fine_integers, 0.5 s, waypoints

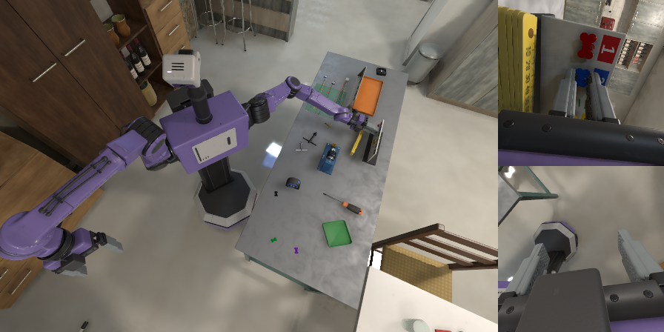R 412 -458 458, 20 8 -98, 9 -99 -7, 94. L 345 854 70, 80 58 -17, 13 10 99, 18. Base. Camera 660 -125 1119, -40 21 -89, 49 87 -1
41191,-45764,45810,-30467,-1237,-3084,9400,34469,85394,7022,9212,18155,15344,1777,0,0,0

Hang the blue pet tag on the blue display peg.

41193,-45780,45803,-30465,-1235,-3083,9400,34582,85486,6989,9207,18170,15340,2777,-18,1,-2
